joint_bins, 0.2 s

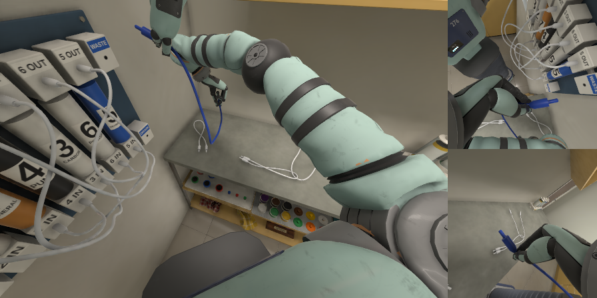R joints 109 21 -120 38 -117 138 -97, 566 -187 1166, -4 2 -100, -37 -93 0, 0, tips 13 35 105, 14 45 106, 6 38 52. L joints 141 19 -98 57 -105 132 3, 455 -35 1404, 78 14 -61, 62 -33 71, 0, tips 10 -32 105, 18 -43 106, 4 -41 105. Torso joints 364. Base. Head -20 48. Camera 81 -29 1491, 61 -23 -76, -34 -94 1

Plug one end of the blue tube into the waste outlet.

128 128 128 128 128 128 128 0 128 128 128 128 128 128 128 128 128 128 128 128 127 128 128 128 0 128 128 128 128 128 128 128 128 128 128 128 128 128 128 128
